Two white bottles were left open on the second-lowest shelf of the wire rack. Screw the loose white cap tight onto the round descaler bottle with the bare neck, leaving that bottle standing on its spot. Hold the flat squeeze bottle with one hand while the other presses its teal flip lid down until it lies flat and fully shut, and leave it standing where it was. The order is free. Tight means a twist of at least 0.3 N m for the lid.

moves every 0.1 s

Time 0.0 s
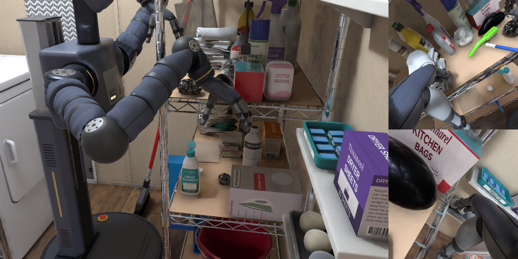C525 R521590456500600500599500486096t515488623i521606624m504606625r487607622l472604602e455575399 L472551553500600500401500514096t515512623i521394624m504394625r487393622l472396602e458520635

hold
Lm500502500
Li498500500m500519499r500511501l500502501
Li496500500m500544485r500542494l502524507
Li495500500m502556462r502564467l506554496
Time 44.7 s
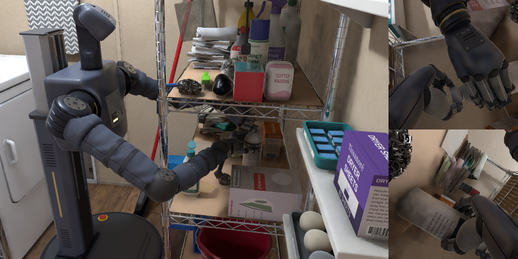C525 R557653543591524534464507593063t515510625i521589626m503588625r488587621l473585610e478630440 L558633544582553520476500597015t516474624i515431626m507457566r490459559l479460553e482632624

L499500503500520500500i507540481m500499497l500499498
L499500503500520500500r499499498
L500500503500520500500
L500500503500520500500
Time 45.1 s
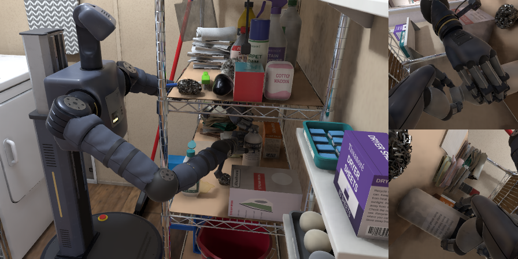C525 R557653543591524534464507593063t515510624i521588626m504588625r488587621l473585610e478630440 L558633544585553493509499600016t516474624i515431626m507456563r490458556l478459551e478625634

L500500504500519501500
L501500504500519501500
L501500503500520500500
L501500503500520500500
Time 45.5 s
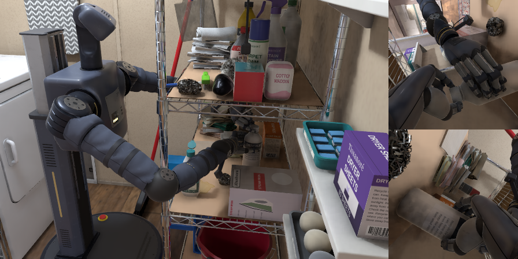C525 R557653543591524534464507593063t515510624i521589626m504588625r488587621l473585610e478630440 L558633545580553472533499594016t516474624i515431626m507456563r490458556l478459551e478619637

L501500503500520500500
L501500502500520500500
L501500502500520500500
L501500502500521501500t502465485r500499500
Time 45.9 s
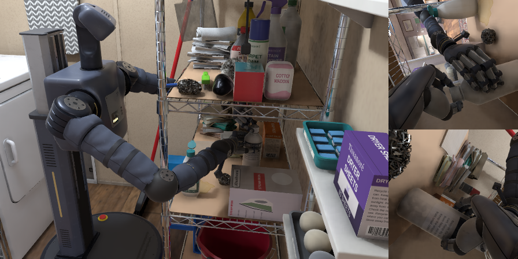C525 R557653543591524534464507593063t515511624i521589626m504588625r487587621l473585610e477630440 L559633545569553451558499581015t517473624i514431626m507456563r490458556l478459551e481622633

L501500502500520501500
L500500501500517500500
L500499501500513500500
L499500501500508500500
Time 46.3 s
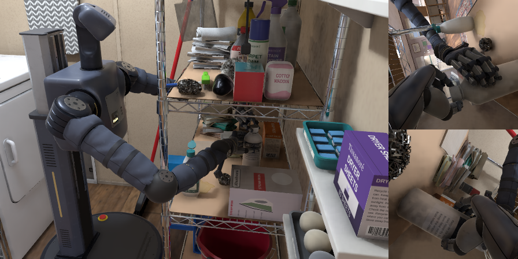C525 R557653543591524533464507593063t515511624i521589626m504588625r487588621l472585610e477631441 L559633545555553435576500565015t517472624i514430626m507456563r490457556l478459551e486622627

hold
Lt500466486
L498500500500501501500
L499500500500502501500
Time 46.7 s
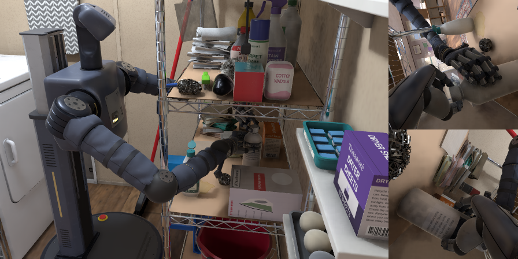C525 R557653543591524533464507593063t515511624i521589626m504589625r487588621l472585610e477631441 L559633545554553435577500564014t517472624i514431626m507456563r490457556l478459551e486622626

L499500501500505501500
Rt504539490i499477498r500493500 L500500501500508500500
L500500501501510500500
L499500501501510500500
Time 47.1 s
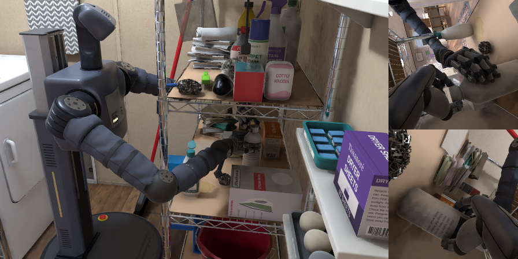C525 R557653543591524533464507593063t515511624i521589625m504589625r487588622l472585610e477631441 L559633545548553430583499556014t517472624i514431626m507456563r490457556l478459551e489622623

L499500501500507501500
Lt499467486i508541480
hold
hold
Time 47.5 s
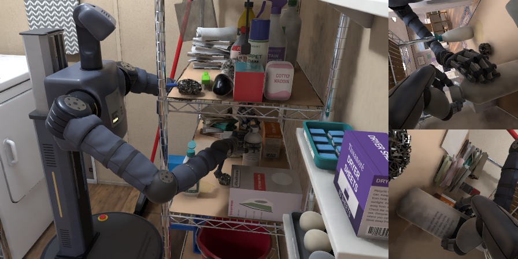C525 R557653543591523533464507593063t515511624i521589625m504589625r487588622l472585610e477632441 L559633545545552428585500553014t517472623i514431626m507456563r490457556l478459551e491621621

L498500502501504500500
L498499502501507500500
L499500501500510500500t498467486
L500500501500512501500
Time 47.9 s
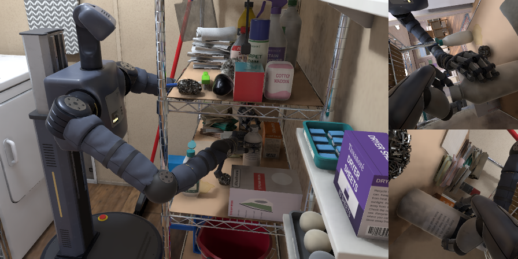C525 R558653543592523533465508593063t514511624i521590625m504589625r487588622l472586610e477632441 L559633545539552424589500545014t517472623i514431626m507456563r490457556l478459551e493620618

L500500502501511501500
L499500502501508500500
L498499501501505500500
Rt506539490i499476498m501485498l500499500
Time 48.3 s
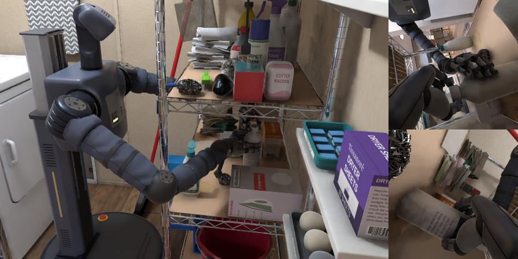C525 R558653543592523533465508593063t514511624i521590625m504589625r487588622l472586610e477632441 L559633545533552421592500538014t517472623i514431626m507456563r490457556l478459551e496618614

hold
L498500502t497468487i508542480
hold
L499500502500504501500
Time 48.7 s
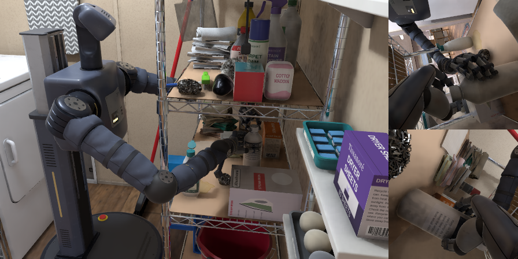C525 R558653543592523533465508593063t514511624i520590625m504589625r487588622l472585609e477632441 L559633545532552421593500537014t516472623i514431626m507456563r490457556l478459551e496618614

L499500502500507501500
L499500502501508500500
L499499502501507500500
L498500502501505500500
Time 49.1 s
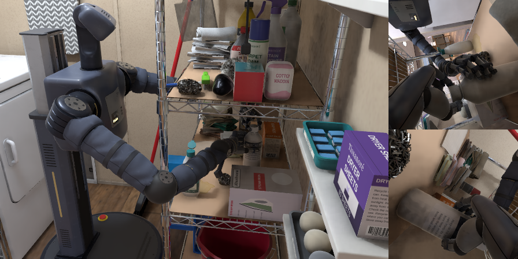C525 R558653543592523532465508593063t514511624i520590625m504589625r487589622l472585609e477632441 L560633545526552419595500531014t517472623i514430626m507456563r490457556l478459551e498616610

hold
Rt507538490l500498500
L499499503501502501500
hold
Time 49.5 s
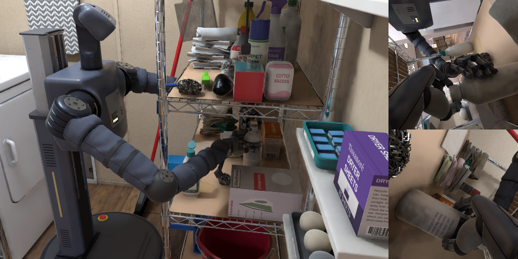C525 R558653543591523533464508593063t513511624i521590625m504589625r487589622l472585609e477631441 L559633544524552418596501528012t514472623i515434625m507456563r490457556l478459551e499616609

hold
Rt507530495i499482500m500488499r500494500 Lt499475491i505530487
Rt502510499i500494500m500496500r500498500l500499500 Lt500491498i502511497
Rt500499500i500501500m500501500r500501500l500501500 L500500503t500501500i499499500
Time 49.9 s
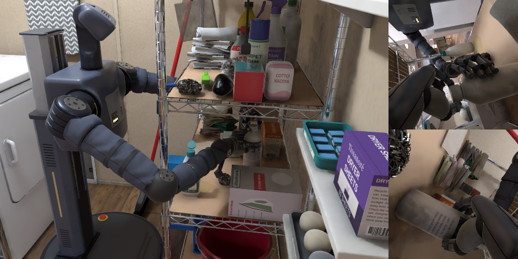C525 R557653543591523533464508593064t513511624i521591626m504590626r487590621l472585609e477631441 L559632544523552418596501528013t514473624i517434626m507456563r490457556l478459551e499616609

Rt500498500i500502500m500502500r500502500l501500500 Lt500502500i499498500
R499500499501500501500t500497500i500503500m500503500r500503500l500504500 Lt500503500i499497500
R499500499t501496500i500503500m500503500r500504500l500504500 Lt500503500i500497500
Rt501485500i500508500m500511500r500510500l500511497 Lt501512500i500489499m500501505r500501502l500501502
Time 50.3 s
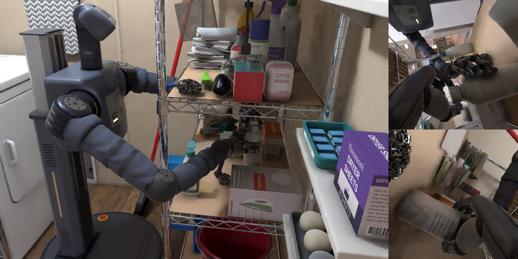C525 R557653543591524533464507593071t513508624i521594626m504594626r487593622l472590609e477631441 L559632545523553418596500528018t514476624i515430626m507456563r490457556l478459551e499616609

Rt502480499i500512498m500514499r500513500l501513494 Lt501519500i500481499m500500506r500502506l500502505
Rt502483499i500510499m500511500l500513494 Lt501525500i500476499m500499507r500501504l500501504
Rt501491499i500505499m500504500l500507496 Lt501522500i500479500m500500506r500501503
Rr500502500l499505497 Lt500519499i500482499m499501505r500500502l501500502
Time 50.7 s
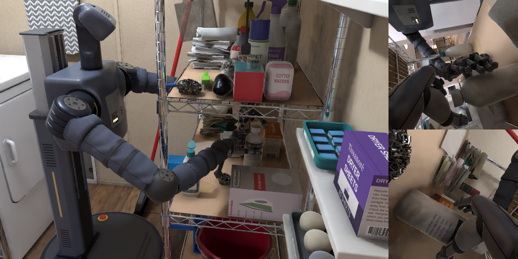C525 R557653543591524534464507593096t515487623i521606624m504607625r487606622l472601604e477630440 L559632545523553419596500528060t515504624i515402625m507456572r490459561l478460556e499616609

Lt500512499
Lr500500502
Lm500500501r500500502l500500502
Lr500500502
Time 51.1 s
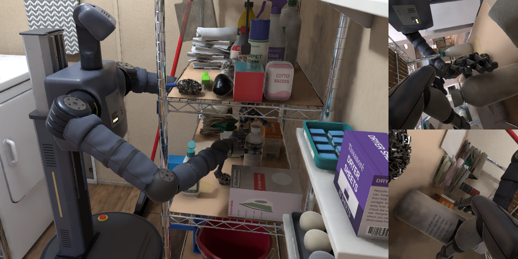C525 R557653543591524534464507593096t515487623i521606624m504606626r487607622l473601604e477630440 L559632545523553419596500528071t515512623i515396624m506457574r490459564l478461558e499616609

Lr500500502l500500502
hold
Lr500501501
Lr500501501
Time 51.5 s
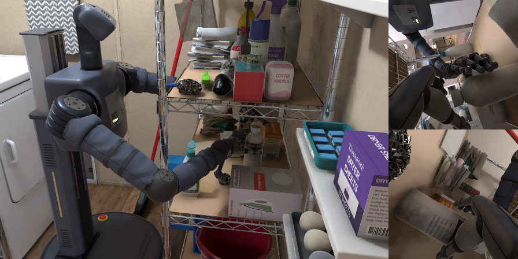C525 R557653543591524534464507593096t515487623i521606624m504606626r487607622l473601604e477630440 L559633545523553419596500528071t515512623i515396624m506457574r490460565l478461559e499616609

hold
R499499499 L499499501
R493497495500499500500 L498497505e498497507
R486495491500498500500e494499485 L497495510
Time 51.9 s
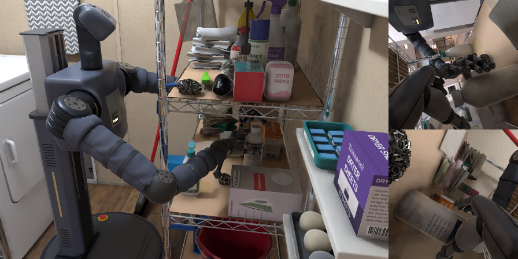C525 R556652542591524534463507593096t515487623i521606624m504606626r487607622l473601604e477631439 L559632546523553419596500528071t515512623i515396624m506457574r490460566l478461559e499615610

R479492485499498501500e491497478 L495492516
R476490480499497502500e489491471 L492490519
R477486471497495505500 L486491518499498499500
R481482464495494507500 L480494514499497499500
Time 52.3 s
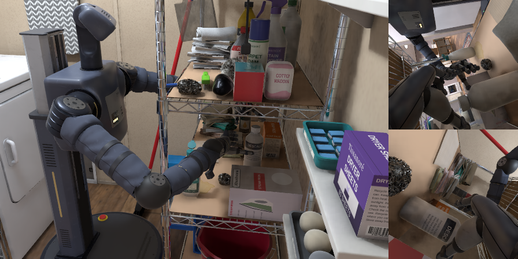C525 R547648533588528538459507591096t515487623i521606624m504606626r487607622l473601604e473626427 L555628553525553419596500529071t515513623i515396624m506457574r490460566l478461559e495615618

R483480460494493508500 L474498508498497500500
R483481460494492508500 L471499502498496500500
R483483459495491507500 L470501497498496499500
R482485458496490506500 L471502493498496499500
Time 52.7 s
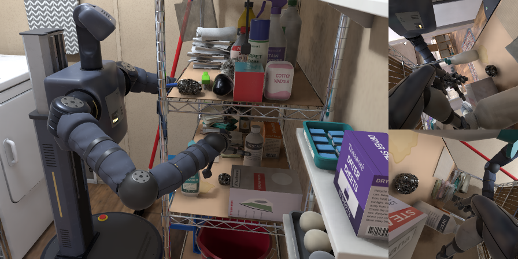C525 R538640514579542545447510584096t515487623i521606624m504606626r487607622l473601604e467615413 L542628554531550419594499535071t515513623i515396624m506457574r490460566l478461559e485620630

R482488457498488505500 L472503490498497500500e479505520
R481490457499486504500 L473503487498497500500e482503517
R480493457501485503500 L474503486498497500500e483504514
R480496458502484503500 L474504486498497499500e484504512
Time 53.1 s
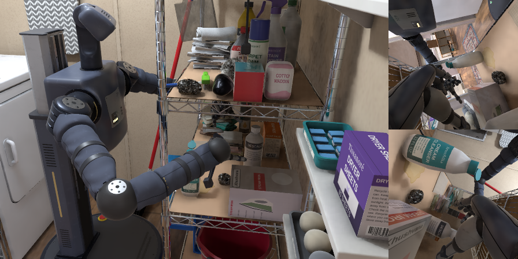C525 R530637496566546560430508571096t515487623i521606624m504606626r487607622l473601604e456616404 L531629548535548420591500540071t515513623i515396624m506457574r490460566l478461559e476622637

R479500461503482502500 L474503486498498499500e485502512
R478504466504482501500 L474503486498498500500
R478507472505482500500 L475503485498498500500
R478510478505482500500 L477504485499497500500
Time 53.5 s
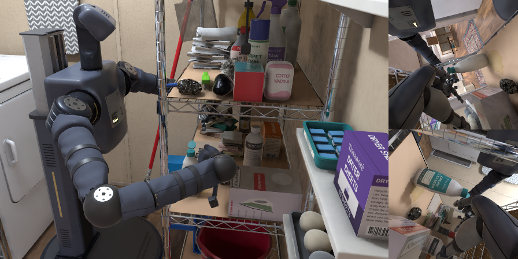C525 R519639483547542577414503551096t515487623i521606624m504606626r487607622l473601604e450617400 L520631542539546420590500544071t515513623i515396624m506457574r490460566l478461559e470623641

R478514485506483500500 L478504485499498500500
R478517491506483500500 L480504485499498500500
R478521499506483500500 L480503484499499499500
R479525505507483500500 L480504483499499499500
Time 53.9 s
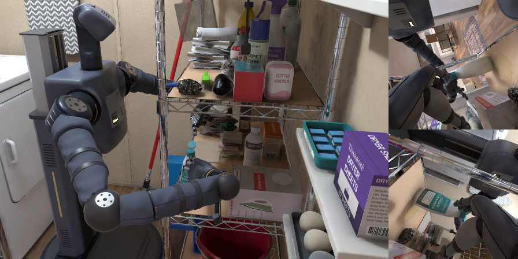C525 R510645481529536589405500531096t515487623i521606624m504606626r487607622l473601604e449622402 L513632536541545421589500546071t515513623i515396624m506457574r490460566l478461559e468624643

R479528512507483499500 L480504483499499500500
R480530516507483499500 L481504484499499500500
R484527516506486499500 L484503487499499500500
R488521514504490499500 L489502490
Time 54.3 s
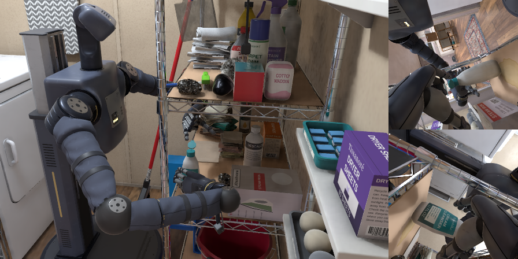C525 R501657487506525597400500506096t515487623i521606624m504606626r487607622l473601604e453630408 L504634529543544421588500548071t515513623i515396624m506457574r490460566l478461559e467626642

R493512508502495499500 L494501495e501498500
hold
hold
L500500500
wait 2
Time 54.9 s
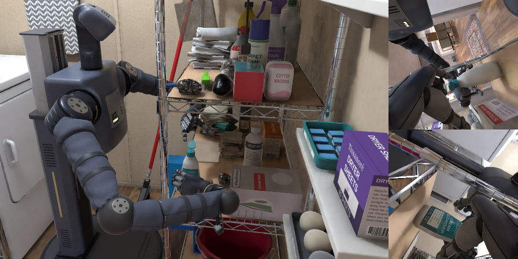C525 R499659488504524597400500504096t515487623i521606624m504606626r487607622l473601604e454631410 L504634528543544421588500548071t515513623i515396624m506457574r490460566l478461559e467625642

hold
R501499500
hold
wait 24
R497501506t500505501i500495501m500495499r500495500l500495503 L501500499
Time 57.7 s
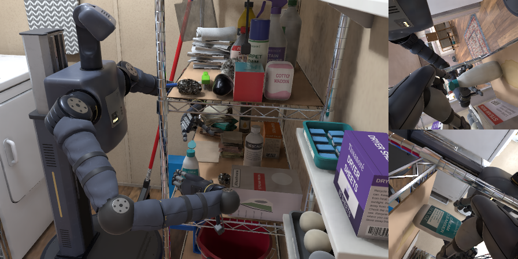C525 R500659488504524597400500504096t515487623i521606624m504606626r487607622l473601604e454631410 L504634528543544421588500548071t515513623i515396624m506457574r490460566l478461559e467625642

R495502514500501500500 L502501499
R494502520t500505501i500494501m500495500r500495500 L504502498
R495502522500501500500t500507500i500494500m500494500r500495500l500497501 L505502497
R496502519t500507500m500494500r500495500 L505502496
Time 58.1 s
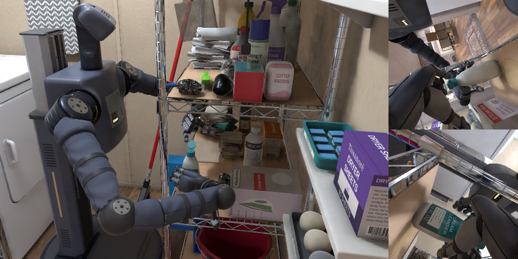C525 R498660495505524597400500505092t515493624i521600625m504601625r487602622l472596607e454633411 L505635527543544421588500548071t515513623i515396624m506457574r490460566l478461559e468626641

R498502514t500506500i500495500m500495500r500495500l500498501 L505502496
R499501508t500506500i500495500m500494500r500495500l500491502 L505502497
R500500503t500507500i500495500m500494500r500495500l500489502 L505502497
Ri500495500m500495500r500495500l500492501 L505502496
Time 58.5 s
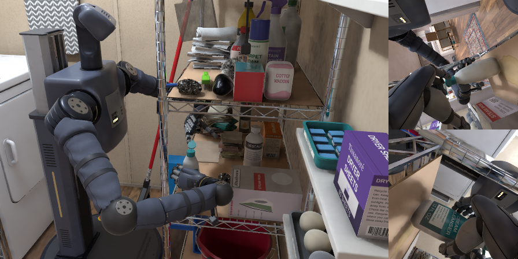C525 R497661500505524597400500505074t515502624i521592625m504592625r487594622l473586609e455634413 L507636526543544421588500548071t515513623i515396624m506457574r490460566l478461559e470628639

Rt500506500i500495500m500495500r500495500l500495500 L505502495
Rt500506500i500495500m500495500r500495500l500495500 L505501495
Rt500506500i500495500m500495500r500495500l500495500 L504500495
Rt500500501i500499500m500495500r500495500l500495500 L503500495
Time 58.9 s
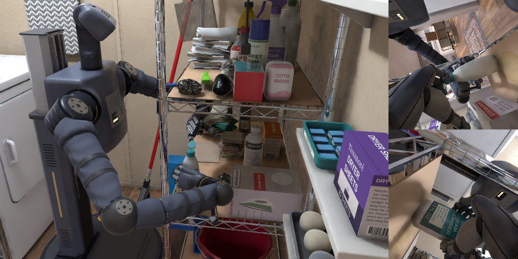C525 R497661500505524597400500505066t515507624i521588625m504587625r488589622l472580609e455634413 L509636524543544421588500548071t515513623i515396624m506457574r490460566l478461559e472629637

Rm500495500r500495500l500499500 L502500494
Rt500506500i500497500m499500500r500495500l500504500 L502500495
Rt501515499i500494500m499500500l500505500 L502500496
Rt501521498i500491500m500498500
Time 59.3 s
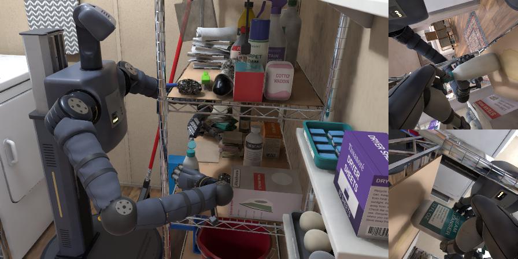C525 R497661500505524597400500505064t515507624i521587625m504586625r488583622l472582609e455634413 L510636521543544421588500548071t515513623i515396624m506457574r490460566l478461559e474630635

Ri500490500m500496499r500498500l500501500
Rt501519498i500489500m501494499r500497500l500499500
hold
Rm500495500
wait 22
L499495496
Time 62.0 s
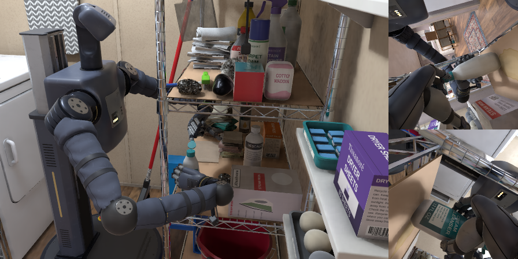C525 R497660500505524597400500505063t515508624i521587625m504585625r487583622l472582609e455634413 L510636521543544421588500548071t515513623i515396624m506457574r490460566l478461559e474630635

L498490491
L497487491
L498487493
L499489492
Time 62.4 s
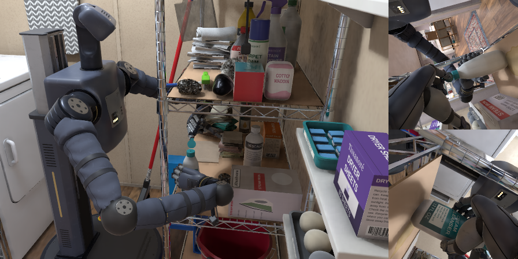C525 R497660500505524597400500505063t515508624i521587625m504585625r487583622l472582609e455634413 L510632518543544421588500548071t515513623i515396624m506457574r490460566l478461559e477629633

L499491489
L498493487
L498496486
L498500487e508499491
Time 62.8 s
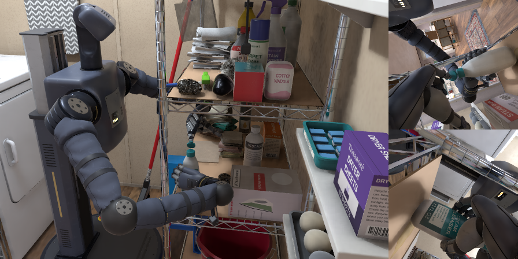C525 R497660500505524597400500505063t515508624i521587625m504585625r487583622l472582609e455634413 L509629514543544421588500548071t515513623i515396624m506457574r490460566l478461559e481629629

L498503488
L498505490
L499505491
L499506495
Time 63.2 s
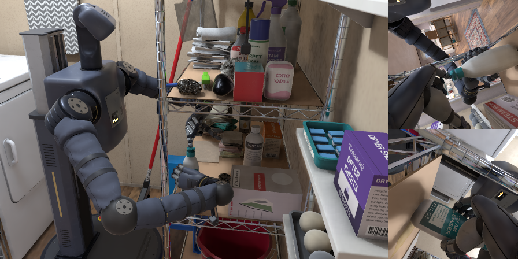C525 R497660500505524597400500505063t515508624i521587625m504585625r487583622l472582609e455634413 L509630509543544421588500548071t515513623i515396624m506457574r490460566l478461559e483629626

L499506498
L500505500
L500504500
Li501497499
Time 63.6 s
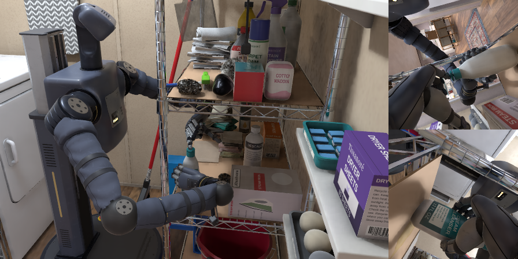C525 R497660500505524597400500505063t515508624i521587625m504585625r487583622l472582609e455634413 L509632508543544421588500548071t515513623i513396624m506457574r490460566l478461559e482630625

Li502497499
L500498500i503497499
L500494501
L498491505i503496499
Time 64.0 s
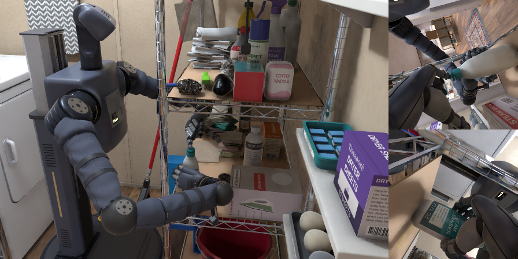C525 R497660500505524597400500505063t515508624i521587625m504585625r487583622l472582609e455634413 L508631508543544421588501548071t515513623i515397624m506457574r490460566l478461559e482630625

L497490508i501496499
Ri499489500m501495499 L497493506i499497499
Li499500500
hold
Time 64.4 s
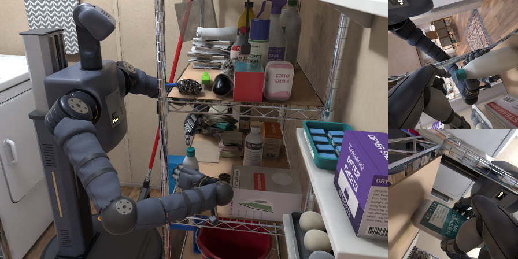C525 R497660500505524597400500505063t515508624i521587625m504585625r487583622l472582609e455634413 L507629510543544421588500548072t515513623i515394623m506457574r490460566l478461559e482629627

hold
Rt500509500i500494500m500497500r500499500 L501499505
Rt499500500i501500500m499500500r500499500 L503498510
Rt500498500i500502500m500502500r500502500l500502500 L504498515
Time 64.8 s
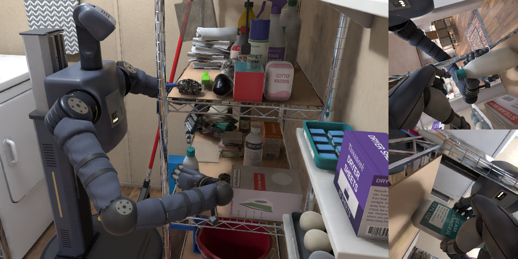C525 R497660500505524597400500505065t515507624i521588625m504586625r487583622l472582609e455634413 L508628513543544421588500548072t515512623i515394624m506457574r490460566l478461559e481628629

Rt500498500i500503500m500503500r500503500l500503500 L506498519
Rt500497500i500504500m501504500r500505500 L507499523
R500500499t500492500i500507500m500508500r500511500l500508499 L509500525e488493516
R501499493t500486500i500510501m500513500r500516500l500514496 L509501525e488493516
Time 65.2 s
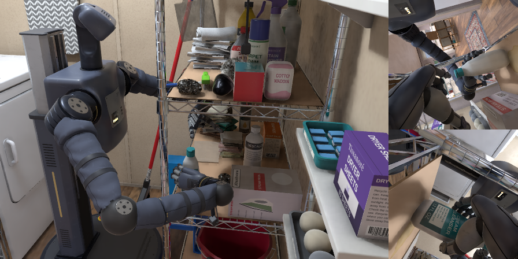C525 R497660499505524597400500505077t515501624i521594625m504592625r487591622l472590609e455634413 L511628523543544421588500548072t515512623i515394624m506457574r490460566l478461559e476626635

R503498486t500489500i500509500 L510501525e488494514
R505496478l500508496 L510502525
R507493473l500504498 L510501525
R511490470 L508502521
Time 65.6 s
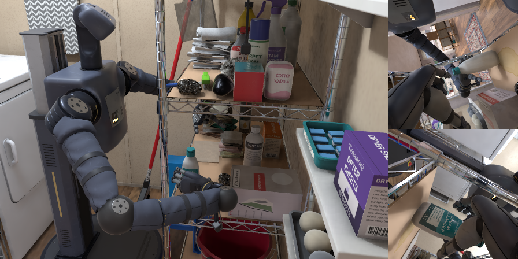C525 R500658489505524597400500505094t515492624i521601625m504601625r487602622l472601604e454632410 L515628533543544421588500548072t515512623i515394624m506457574r490460566l478461559e471624640

R514486470l500501500 L506501515
R514484469500501500500 L503501508
R512484466500503500500 L501500503
R508484463500505500500
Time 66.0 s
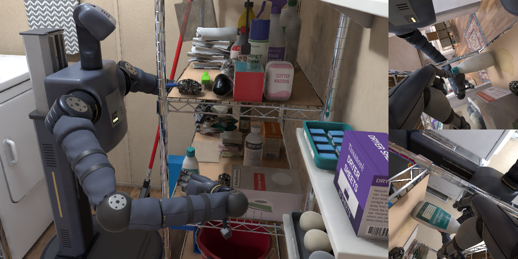C525 R506652475508524597400500508094t515492624i521601625m504601625r487602622l472601604e454627407 L516629537543544421588500548072t515512623i515394624m506457574r490460566l478461559e469624642

R505485463500505500500
R503488469500504500500
R503491477500503500500
R502495488500502500500
